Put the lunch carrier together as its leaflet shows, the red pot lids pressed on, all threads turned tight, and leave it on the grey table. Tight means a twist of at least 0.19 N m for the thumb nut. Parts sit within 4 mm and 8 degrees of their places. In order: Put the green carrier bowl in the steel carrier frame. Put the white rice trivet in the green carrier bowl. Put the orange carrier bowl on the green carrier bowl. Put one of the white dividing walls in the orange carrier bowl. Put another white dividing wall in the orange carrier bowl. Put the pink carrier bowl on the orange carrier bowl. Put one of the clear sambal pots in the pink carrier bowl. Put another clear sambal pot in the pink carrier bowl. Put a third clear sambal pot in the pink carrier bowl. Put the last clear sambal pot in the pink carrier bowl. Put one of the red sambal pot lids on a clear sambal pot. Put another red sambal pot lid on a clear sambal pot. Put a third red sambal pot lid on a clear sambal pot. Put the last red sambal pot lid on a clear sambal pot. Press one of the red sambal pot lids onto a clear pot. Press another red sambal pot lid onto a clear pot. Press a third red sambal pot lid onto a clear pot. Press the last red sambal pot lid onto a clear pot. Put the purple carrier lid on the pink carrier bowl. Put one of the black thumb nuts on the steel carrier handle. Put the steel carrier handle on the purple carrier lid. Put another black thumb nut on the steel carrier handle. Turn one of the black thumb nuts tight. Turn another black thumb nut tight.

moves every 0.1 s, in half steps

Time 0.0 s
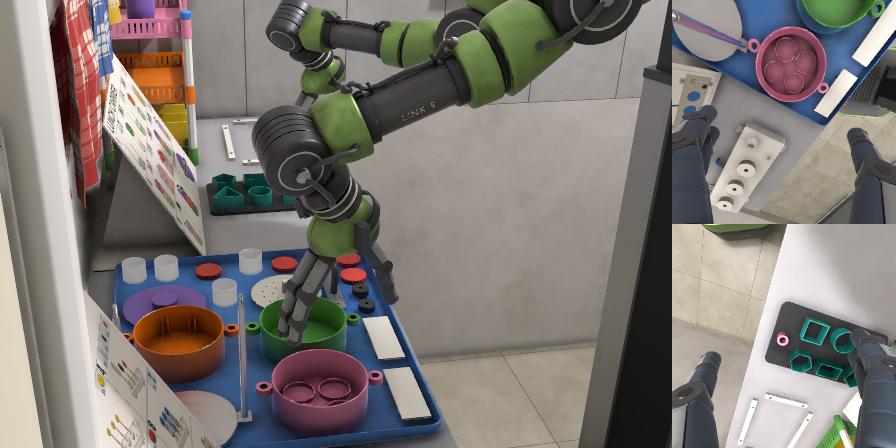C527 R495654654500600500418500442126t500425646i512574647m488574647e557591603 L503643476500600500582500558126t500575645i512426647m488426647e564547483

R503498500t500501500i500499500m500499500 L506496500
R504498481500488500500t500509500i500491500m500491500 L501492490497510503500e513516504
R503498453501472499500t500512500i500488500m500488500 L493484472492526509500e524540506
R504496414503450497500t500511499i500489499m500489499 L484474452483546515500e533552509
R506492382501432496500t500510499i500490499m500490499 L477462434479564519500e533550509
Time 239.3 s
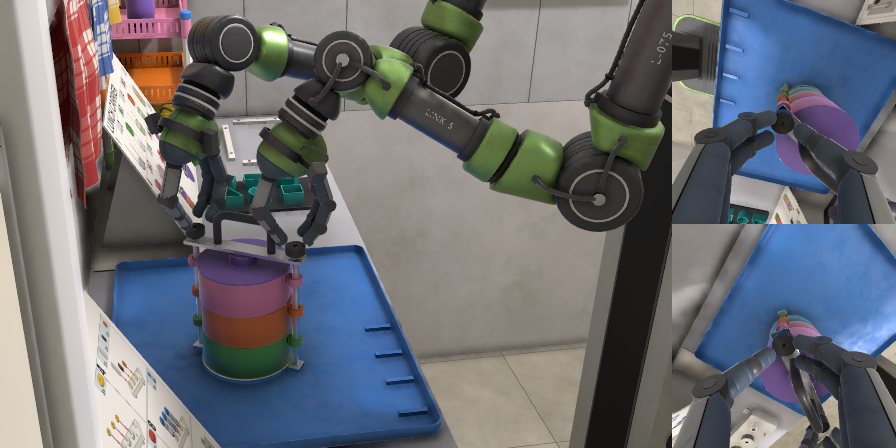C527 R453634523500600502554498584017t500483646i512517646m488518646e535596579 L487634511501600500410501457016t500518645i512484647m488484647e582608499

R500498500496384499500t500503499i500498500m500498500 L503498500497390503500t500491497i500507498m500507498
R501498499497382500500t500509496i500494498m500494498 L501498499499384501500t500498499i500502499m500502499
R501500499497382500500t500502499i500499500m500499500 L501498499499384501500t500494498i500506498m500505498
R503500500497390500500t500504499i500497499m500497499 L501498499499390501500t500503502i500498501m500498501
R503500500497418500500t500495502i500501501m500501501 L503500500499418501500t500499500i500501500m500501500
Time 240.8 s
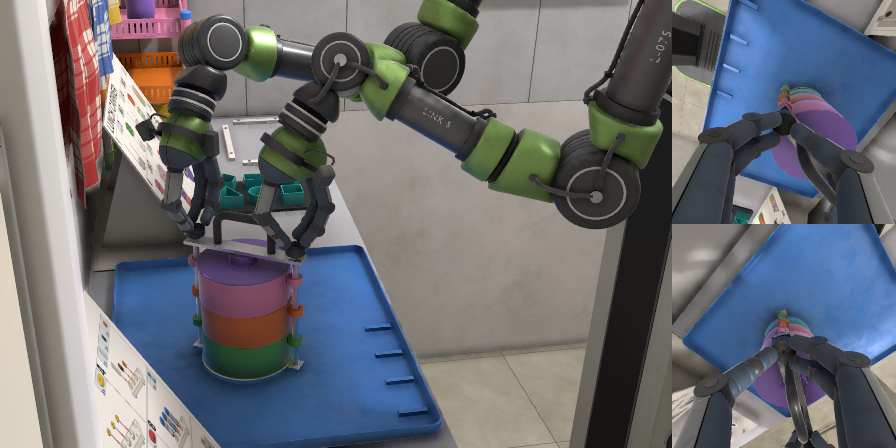C527 R452636523502600502553498585012t500485645i512514647m488512645e534596579 L487636511502600501409502459009t500515645i512489645m488489645e582608499

R503488494497472503500m500504503 L503488497499472504500i500493503m500492503
R503488497497398503500 L503488497499398501500i500493503m500492503
R503490500497360500500m500503502 L501490499499360501500i500496502m500496502
R503494500496346502500m500501500 L501494501499346501500i500502499m500502499
R503500500494350500500m500499499 L501500501497350503500
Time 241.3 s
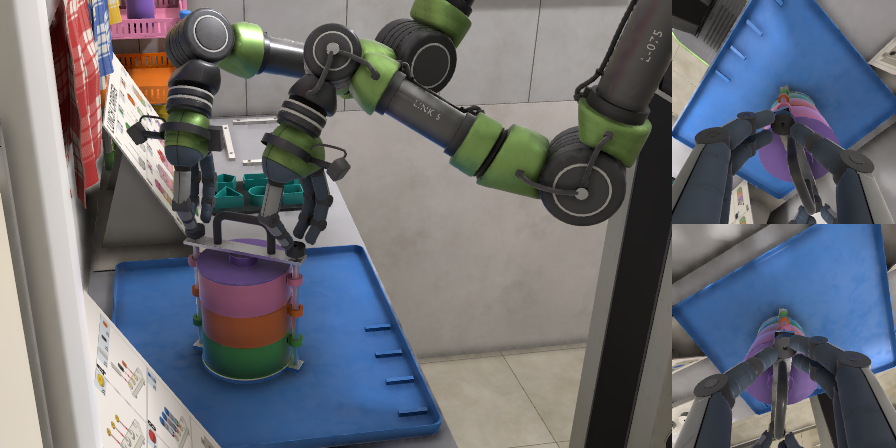C527 R453635523501600502516498599013t500485645i512514647m488516648e529593579 L488635510501600501431502427016t500515645i512482648m488482648e576607502

R504508498494388500500 L501508501496390502500i500503498m500503498
R503514497497444500500m500499499 L501516499497444500500i500502499m500502499
R503514500500522500500 L501516499499520501500
R503510500500586500500 L503510500500586500500m500501500
R503510500500630500500 L503506500500630500500
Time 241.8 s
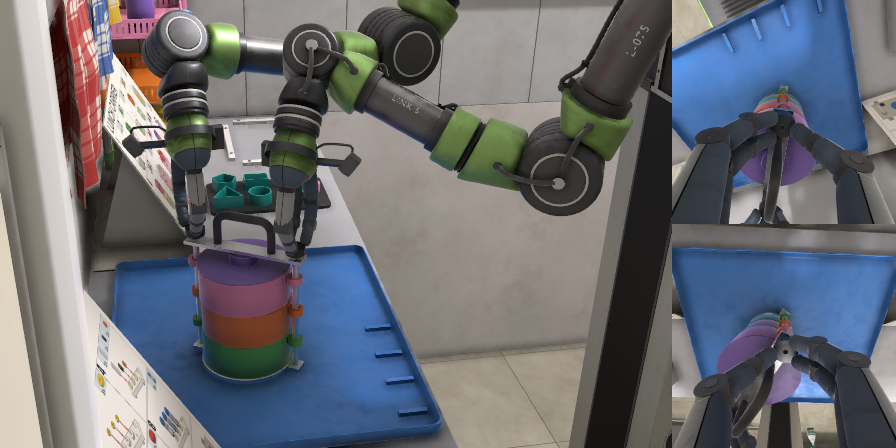C527 R452636523500600500476500597013t500485645i512513646m488514646e525590578 L488636511500600500466500406013t500515645i512485646m488486646e573606503

R503508500500650500500 L501506501500652500500t500498500i500501500m500501500
R503506500500658500500 L499502501500658500500t500495498i500504499m500503499
R501500499497646500500t500501500i500501501 L499498501500644503500
R501492499496566502500 L500490500500566503500
R503484497496474502500i500502501 L501484499500474503500
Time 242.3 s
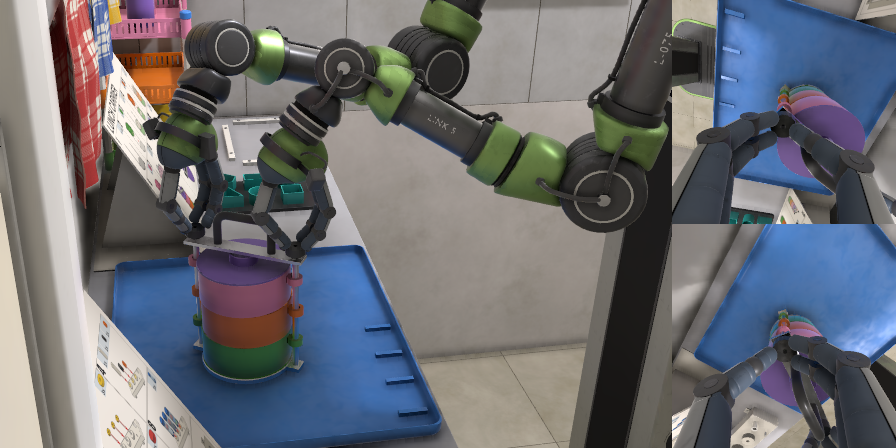C527 R452636523501600501562499578013t500484645i512513646m488514647e536597579 L487636511501600500405501470010t500513644i512487646m488486646e583609499

R504486498499398501500 L501482499500398503500t500497499m500503499
R503488500499360501500 L500486500499360501500t500497499i500503499m500504499
R501496499499346501500i500500499 L501494501499346501500t500504502i500498501m500499501
R501500499496350502500 L501502501499350501500i500497501
R501508499494388500500 L501510499497388503500m500497501
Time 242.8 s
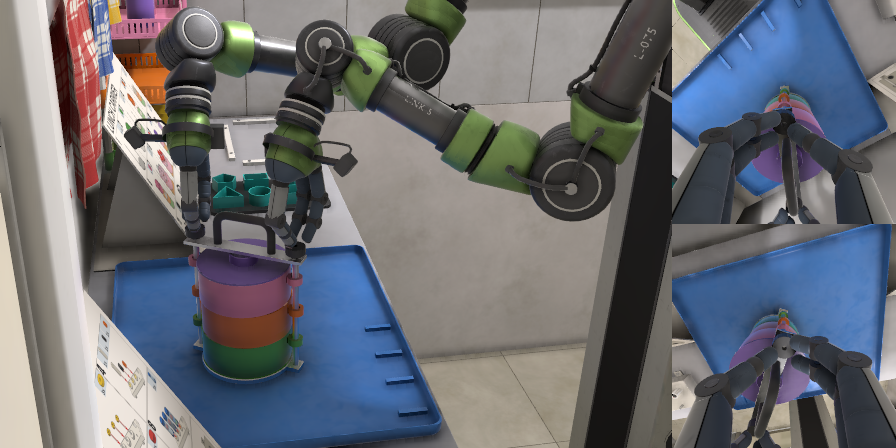C527 R453635523500600502485499599012t500485645i512514646m488514647e527591578 L488635511501600501457501410009t500513645i512488646m488488646e574606503

R503514497496444499500 L501516499497444500500
R503514500499522499500i500500501 L501514499497522500500
R503510500500586500500 L501512501500586500500
R501508501501630501500m500499500 L501512501500630500500
R500506500500650500500 L501510499500652500500i500498502
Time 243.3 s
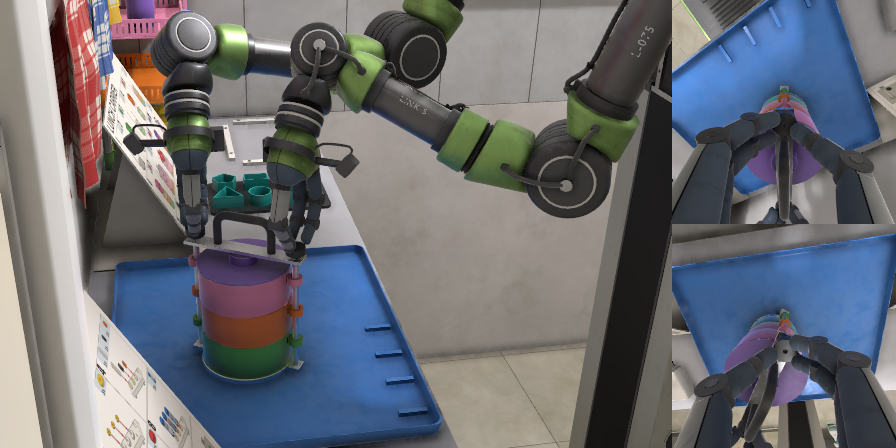C527 R452636523500600500494500600012t500485645i512514646m488514647e528592578 L488636511501600501450501414011t500515645i512488645m488486647e575607502

R500504500500658500500 L501508499499660501500i500497503
R501500499499646501500 L499502499500646503500
R501492499499566501500 L500494497499566504500i500496503
R503484497497474503500 L500488497499472504500i500496503
R501484499499398501500 L500488497500398503500i500496503
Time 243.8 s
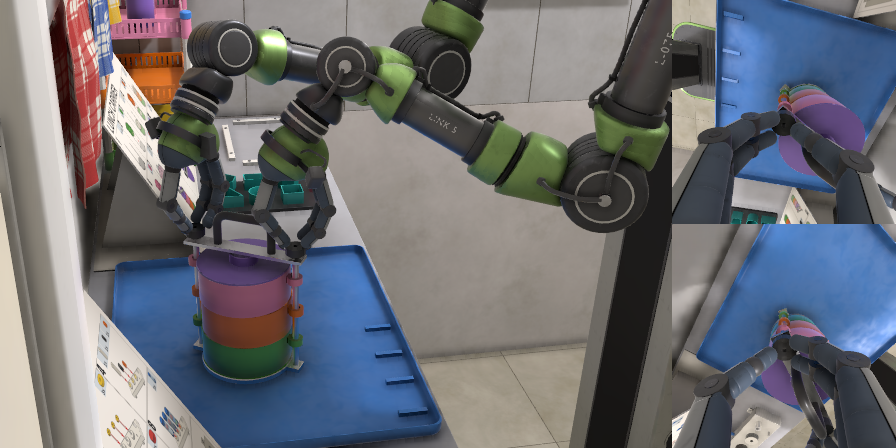C527 R453636523501600501558499581013t500485646i512514647m488514647e536597579 L488635511501600500406501465012t500515645i512486647m488486647e583609499

R501488499499360501500 L500490500500360503500
R500494500497346500500 L501496501499348501500i500501499
R503500500496350502500 L501500501497350503500
R503508500494388500500 L503510500496390502500
R503514497497444500500 L501516499497442500500
